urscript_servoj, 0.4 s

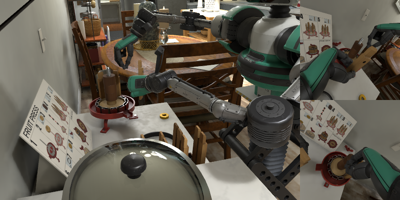R joints 96 71 -82 112 69 -70 44, 520 -280 269, 2 1 -100, 100 0 2, 0, tips 15 42 124, 24 52 125, 6 51 125, -10 41 61, -22 40 55. L joints 69 30 -74 98 76 -30 64, 480 -144 227, -29 -82 -50, -95 33 1, 11, tips 15 -33 124, 23 -59 126, 6 -59 125, -10 -43 56, -22 -42 51. Torso joints 314. Base. Camera 649 781 591, -20 -89 -42, -97 23 -3
servoj([1.6725, 1.2432, -1.4280, 1.9575, 1.2085, -1.2299, 0.7667]) # right
rq_move(255) # right
set_thumb([0.015, 0.042, 0.124]) # right
set_index([0.024, 0.052, 0.125]) # right
set_middle([0.006, 0.051, 0.125]) # right
set_ring([-0.010, 0.041, 0.061]) # right
set_little([-0.022, 0.040, 0.055]) # right
servoj([1.1977, 0.5157, -1.2970, 1.7126, 1.3260, -0.5170, 1.1188]) # left
rq_move(227) # left
set_thumb([0.015, -0.033, 0.124]) # left
set_index([0.023, -0.059, 0.126]) # left
set_middle([0.006, -0.059, 0.125]) # left
set_ring([-0.010, -0.043, 0.056]) # left
set_little([-0.022, -0.042, 0.051]) # left
set_torso([0.314])
set_base([0.000, 0.000, 0.0000])

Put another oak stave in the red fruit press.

servoj([1.7516, 1.1658, -1.3459, 2.0657, 1.2253, -1.4428, 1.1188]) # right
rq_move(194) # right
set_thumb([0.015, 0.028, 0.124]) # right
set_index([0.024, 0.066, 0.125]) # right
set_middle([0.006, 0.066, 0.125]) # right
set_ring([-0.010, 0.041, 0.064]) # right
set_little([-0.022, 0.040, 0.058]) # right
servoj([1.1978, 0.5165, -1.2970, 1.7128, 1.3280, -0.5172, 1.1167]) # left
rq_move(255) # left
set_thumb([0.017, -0.053, 0.117]) # left
set_index([0.022, -0.048, 0.122]) # left
set_middle([0.006, -0.051, 0.121]) # left
set_little([-0.021, -0.041, 0.051]) # left
